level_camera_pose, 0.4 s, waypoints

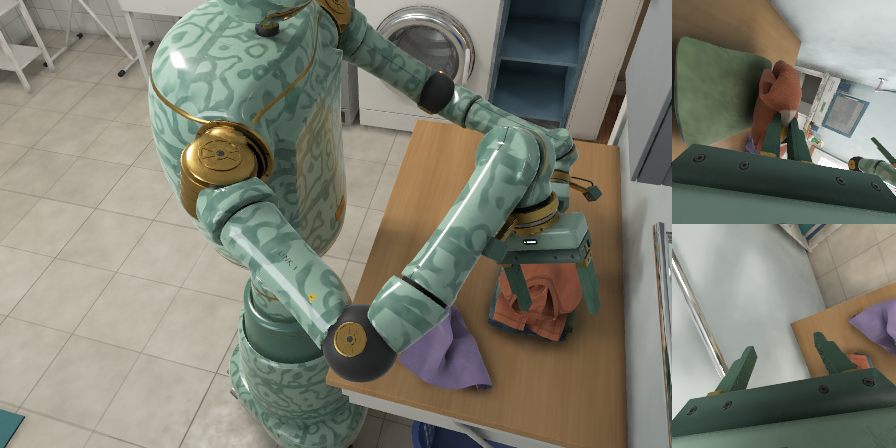R 255 639 437, 32 85 -42, -77 49 41, 80. L 352 856 701, -19 47 -86, -10 -88 -46, 10. Base. Camera 1790, -5 73 68, 100 6 0
R564660359532585458423549541080 L588714425481547414490412454010 B500500500

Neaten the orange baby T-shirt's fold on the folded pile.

L591721431481549415490413452006
